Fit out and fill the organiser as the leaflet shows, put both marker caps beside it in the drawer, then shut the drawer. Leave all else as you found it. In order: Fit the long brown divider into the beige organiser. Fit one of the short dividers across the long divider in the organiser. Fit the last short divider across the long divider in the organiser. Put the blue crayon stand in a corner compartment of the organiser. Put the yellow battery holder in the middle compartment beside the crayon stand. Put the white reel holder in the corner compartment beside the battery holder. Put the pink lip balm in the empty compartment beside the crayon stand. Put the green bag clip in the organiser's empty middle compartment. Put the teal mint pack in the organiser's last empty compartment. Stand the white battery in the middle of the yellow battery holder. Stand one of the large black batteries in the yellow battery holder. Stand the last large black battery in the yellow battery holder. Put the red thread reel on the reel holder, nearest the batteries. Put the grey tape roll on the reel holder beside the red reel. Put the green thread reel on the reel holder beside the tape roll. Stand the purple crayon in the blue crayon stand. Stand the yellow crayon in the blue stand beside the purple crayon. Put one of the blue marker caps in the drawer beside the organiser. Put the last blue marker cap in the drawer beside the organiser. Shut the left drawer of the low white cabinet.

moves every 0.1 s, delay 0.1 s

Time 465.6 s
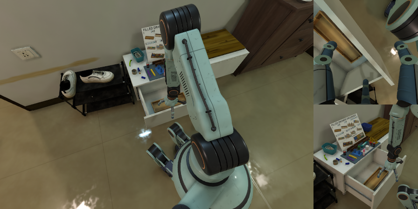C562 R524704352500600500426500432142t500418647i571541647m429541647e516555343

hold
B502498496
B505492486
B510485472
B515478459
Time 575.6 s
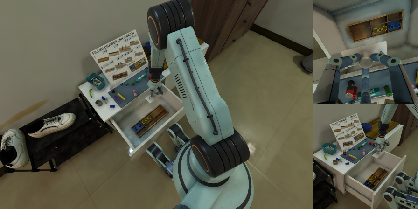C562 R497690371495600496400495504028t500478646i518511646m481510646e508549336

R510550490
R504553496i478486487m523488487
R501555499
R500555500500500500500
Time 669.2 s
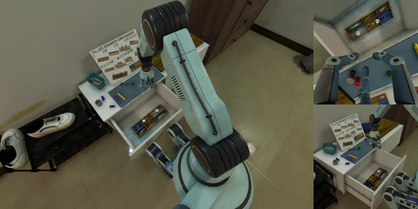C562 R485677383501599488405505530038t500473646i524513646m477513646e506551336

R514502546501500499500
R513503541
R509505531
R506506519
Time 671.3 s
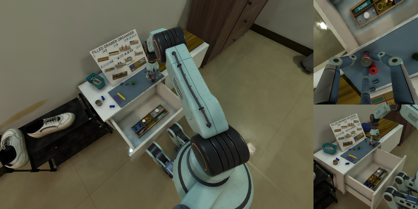C562 R493687408502599488405506530031t500477646i521512646m480512646e511573348

Rt500505500m504498500
Rt500505500i496498500
Rt500499500i501500500m504498500
Rt500502499i498498499m502499499
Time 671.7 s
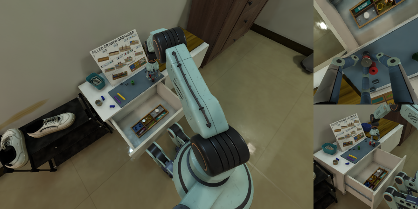C562 R493687408502599488405506530024t500482647i518511647m483510647e511573348

Rt500506497i493495497m506496497
Rt500509497i490495496m507496496
hold
Rt500507497
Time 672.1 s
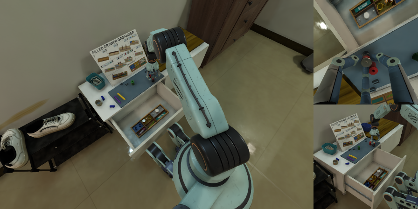C562 R493687408502599488405506530022t500483646i517511646m484509646e511573348

Rt500506497i492494496m508496496
hold
R500499499
R499495496500499500500
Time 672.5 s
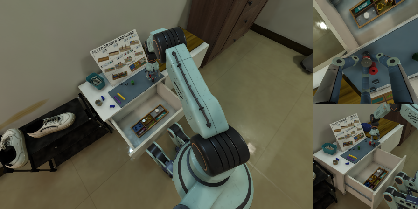C562 R493687408502599488405506530022t500483646i517510646m484509646e511573348

R498490491500498500500
R497490478500495500500
R495492465500493500500
R493495458500491500500
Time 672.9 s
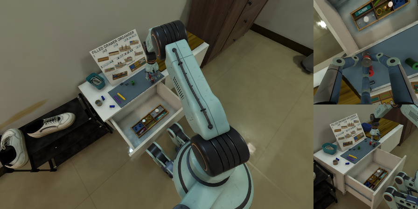C562 R492683401503599489403505524022t500483646i518510646m484509646e510567345

R492497455500490500500t500507497i490494495m508495496
R492499452500490500500t500508496i489493494m509494495
R492500451500490500500t500509496i488493494m510494495
R491503449499489500500m511494495
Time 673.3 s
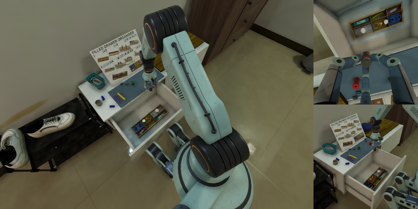C562 R489683381504599490401505510021t500483646i517510646m484509646e506554337

R491507450499488499500
R492516453500487499500i489492494
R493525458500486500500t500508497i490493495m509495496
R495535468499486500500t500506498i492495497m507496497
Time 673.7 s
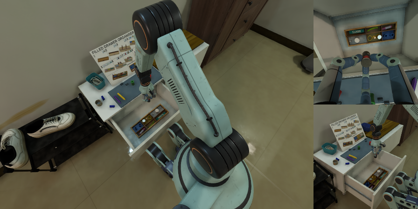C562 R485688360507599492401506491021t500483646i517510646m484509646e500548330

R497543479499487500500t500507497i491494496m508496496
R498548489499488500500t500509496i490493495m510495495
R499551496500489500500i488492494m511494495
R500552499500489500500
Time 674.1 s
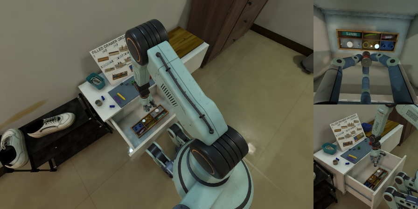C562 R484707352509599492404506472021t500483646i517510646m484509646e493560333

R500551500500489500500t500509496
R500550500500490500500
R500546500500491500500
R500534500501494501500
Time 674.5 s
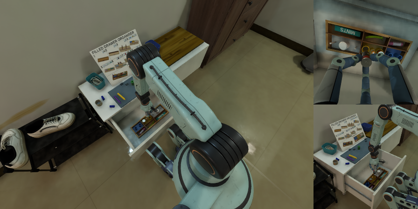C562 R484730352511599492410506457021t500483646i517510646m484509646e488581337

R500522500
R500510500
R500502500500500500500t500508497i490494495m508495496
R500500500t500506497i492495496m506496497
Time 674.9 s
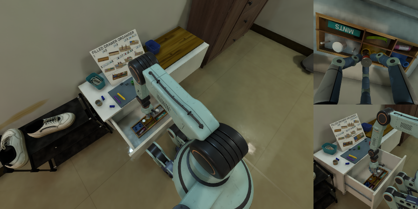C562 R484738352510599494412506453021t500483646i517510646m484509646e488591338

hold
hold
Rm507497497
hold
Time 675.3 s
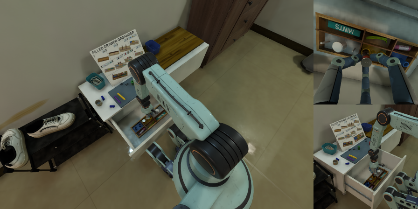C562 R484738352510599494412506453022t500482646i517510646m484509646e488592338

hold
R501501500
R501503500
R501504500500500501500
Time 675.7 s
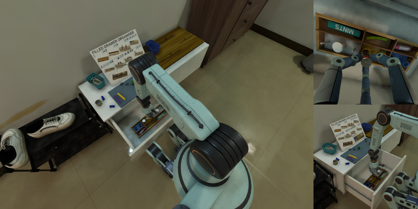C562 R484739352510599493412506453022t500482646i517510646m484509646e488592338

R500505500
R500505501
R500505501
R500505500
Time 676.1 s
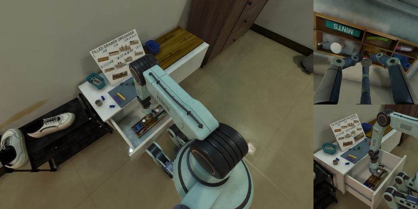C562 R484741352509599493412505453022t500482646i517510646m484509646e488594338

R500505500
R500505500
R500505500
R500505500
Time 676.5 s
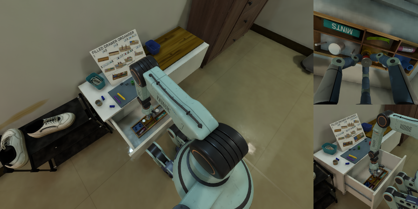C562 R484743352509599493412505453022t500482646i517510646m484509646e488596338

R500505500
R500505500
R500505500
R500505500
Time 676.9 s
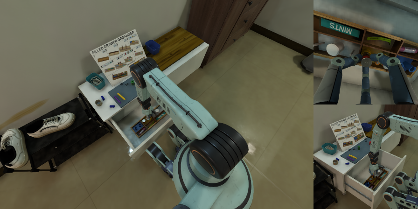C562 R484745352509599493412505453022t500482646i517510646m484509646e488598338

R500505500
R500505500
R500505500
R500504500
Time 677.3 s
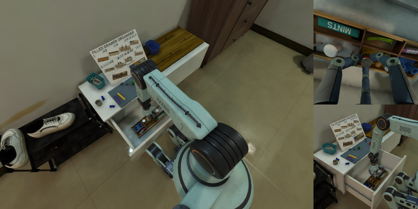C562 R484748352509599493412505453022t500482646i517510646m484509646e488601338

hold
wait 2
Rt500503499i496497498m504498498
R500499500t500501500i499500500m501500500
Rt500498500i502501500m498501500
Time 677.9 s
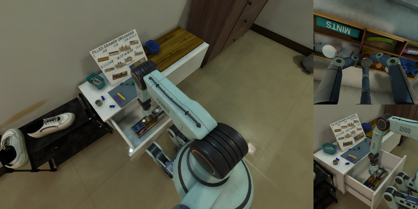C562 R484748352509599493412505453022t500482646i517510646m484509646e488602338

Rt500498500m498501500
hold
hold
Rt500498500
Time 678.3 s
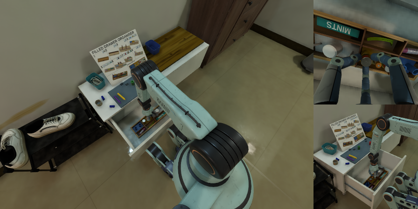C562 R484748352509599494412505453027t500479647i519511646m482510646e488601338

hold
R500499500t500494500i504502500m495503500
R500492500t500494500i505503500m494503500
R500483500
R500469500
R500456500501500501500t500499500
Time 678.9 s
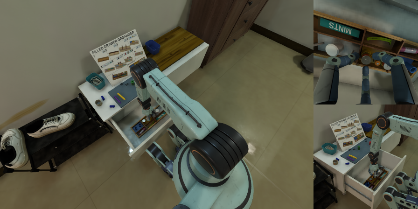C562 R484744352509599494412505453038t500473647i523514646m477513646e488598338

R500449500m500501500
R500448500
R500448500500500501500
R500447500
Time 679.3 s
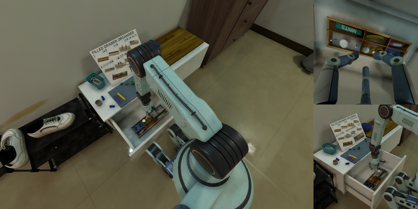C562 R484724352508600495412505453040t500472647i524514646m476514646e489577337

R501448502500500500500
R500448505500500501500
R500451513500500501500
R501456523500500501500
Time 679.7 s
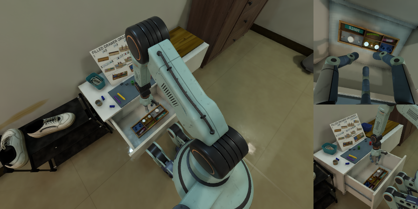C562 R484700353506600496412503453040t500472647i524514646m476514646e494555331

R501464534501500501500
R501472543501500501500
R501482549
R502490552501500501500
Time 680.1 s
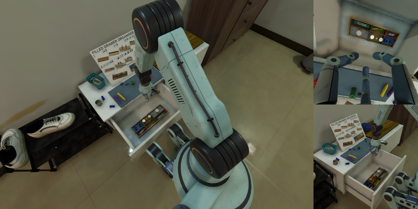C562 R484684367504600498412502453040t500472647i524514646m476514646e501546329

R502496551
R502499552501500501500
R501501551501500502500
R501501551
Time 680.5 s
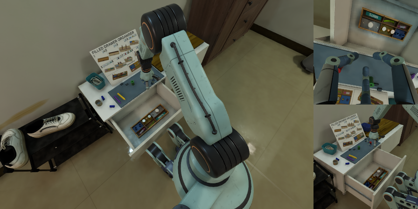C562 R485681389503600498412501453040t500472647i524514646m476514646e505554337

R502502549502500501500
R502503545
R501504533
R500505520501500501500
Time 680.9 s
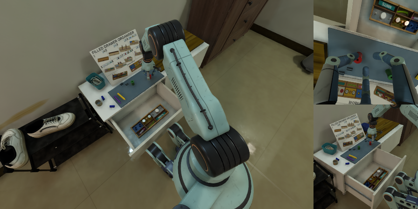C562 R486682411501600499412500453040t500472647i524514646m476514646e508568345

R500504509
hold
hold
hold
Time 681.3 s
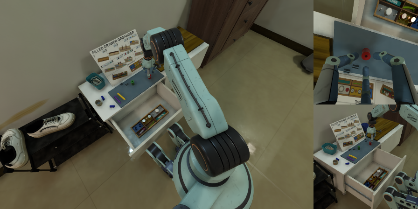C562 R486683416500600500411500453040t500472647i524514646m476514646e509574347

hold
R500508500
R499515500
R499516500
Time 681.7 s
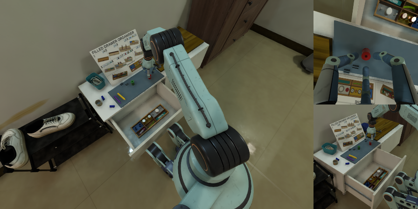C562 R486684416500600500411500453040t500472647i524514646m476514646e509574347

R500513500
R500509500
R500503500
hold
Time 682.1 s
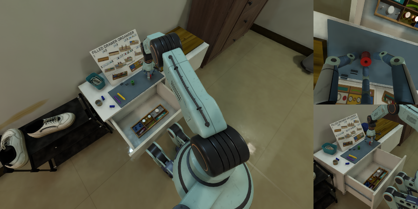C562 R486690416500600500412500453040t500472647i524514646m476514646e508579348

hold
Rt500505500i496498500m503498500
R500501500
Rt500505500i496498500m503498500
Rt500505500i496497500m504498500
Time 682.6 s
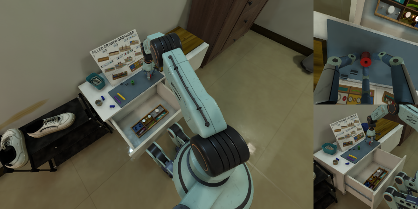C562 R486690416500600500412500453034t500476647i522513646m478513646e508579348

Rt500505500i496497500m503498500
Rt500505500i496497500m504498500
Rt500505500i496498500m504498500
Rt500505500i496498500m504498500
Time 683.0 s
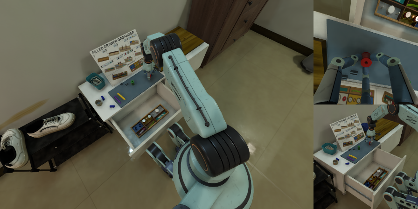C562 R486690416500600500412500453024t500482647i518510647m482511646e508579348

Rt500502499i498499499m501499499
Rt500505497i494496496m505496497
Rt500508496i489493494m510494495
Rt500510495i488492494m512493494
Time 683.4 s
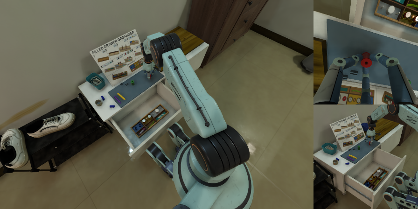C562 R486690416500600500412500453021t500483647i516510647m483510646e508579348

hold
hold
R500495496
R501490491
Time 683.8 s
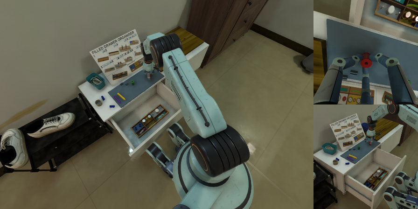C562 R486690416500600500412500453019t500484646i515509646m484509646e508579348

R502489479
R504493466
R504495459
R504497455
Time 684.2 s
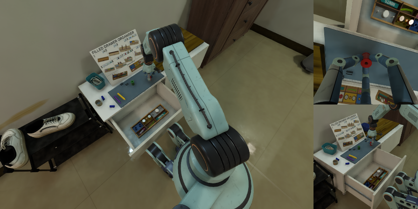C562 R487687407500600500411500453019t500484646i515509646m484509646e507568345

R505498452
R506499452
R505503451
R505507451
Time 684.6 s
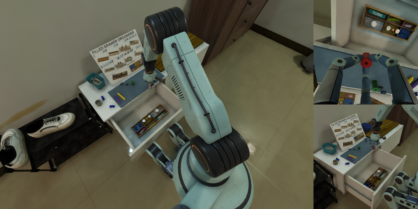C562 R489686387500600501412500453019t500484646i515509646m484509646e506554337

R505514452
R505522456500501500500
R504533466
R503541476
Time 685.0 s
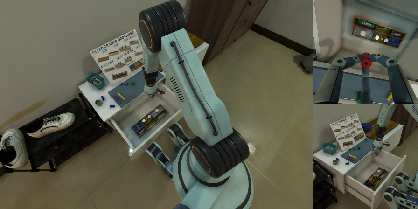C562 R491692366500600501411500454019t500484646i515509646m484509646e503550333

R501546488m512495494
R500550496
R500551499
R500550500
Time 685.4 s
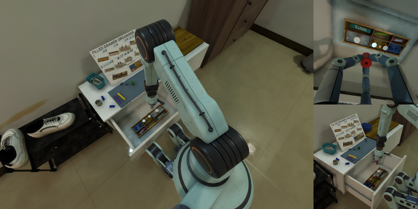C562 R492712359500600500411500454019t500484646i516509646m484510646e498565339

R500549500
R499545501
R499533501
R499520501
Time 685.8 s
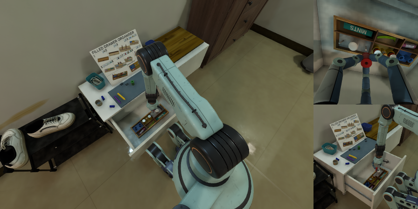C562 R492734359500600500411500454019t500484646i516509646m484510646e496586343

R499510501
hold
hold
hold
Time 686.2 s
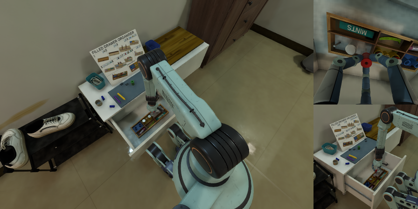C562 R492739359500600500411500454019t500484646i516509646m484510646e496591343

hold
R500501500
R501503500499500499500
R501505500
R501505500499500500500
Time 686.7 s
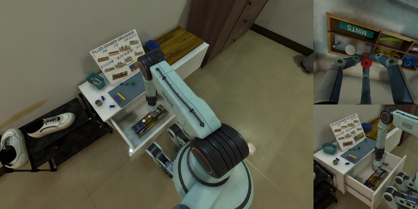C562 R492740359501600500411500454019t500484646i516509646m484510646e496592343

R500505500
R500505501
R500506500
R500506500i488492494m511493495
